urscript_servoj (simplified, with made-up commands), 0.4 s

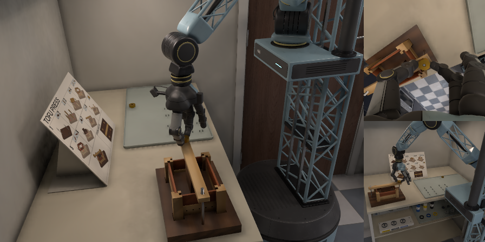R joints -58 44 -29 98 29 46 140, 613 427 162, 0 1 -100, -56 -83 0, 27, tips 0 -27 176, 30 95 177, 0 24 178, -30 95 177. Torso joints 580. Camera 752 1290 687, -13 -87 -48, -98 18 -4
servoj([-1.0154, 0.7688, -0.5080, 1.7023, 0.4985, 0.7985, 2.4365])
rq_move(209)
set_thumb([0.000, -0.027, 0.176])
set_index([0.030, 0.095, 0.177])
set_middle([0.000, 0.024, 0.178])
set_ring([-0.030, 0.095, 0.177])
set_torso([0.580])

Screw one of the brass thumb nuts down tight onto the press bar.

servoj([-0.9613, 0.7484, -0.4291, 1.7001, 0.4194, 0.7835, 2.1674])
rq_move(201)
set_thumb([0.000, -0.030, 0.176])
set_middle([0.000, 0.027, 0.178])
set_ring([-0.030, 0.094, 0.177])
